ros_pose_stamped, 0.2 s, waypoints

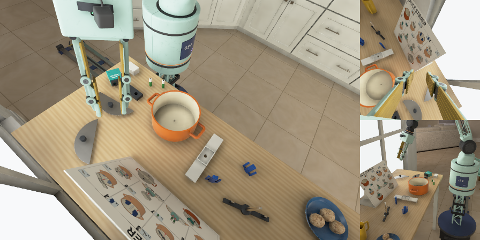R 300 -614 1165, 23 -31 -92, -58 -81 13, 45. Base. Camera 558 -728 1539, -23 45 -86, 78 62 12
pose: {position: {x: 0.2996, y: -0.6136, z: 1.1649}, orientation: {x: 0.937, y: -0.288, z: 0.161, w: 0.118}}
gripper: {position: 0.0450}
base: {forward: 0.0000, left: 0.0000, turn_left: 0.000}

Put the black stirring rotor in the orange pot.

pose: {position: {x: 0.3516, y: -0.6048, z: 1.1499}, orientation: {x: 0.953, y: -0.231, z: 0.178, w: 0.084}}
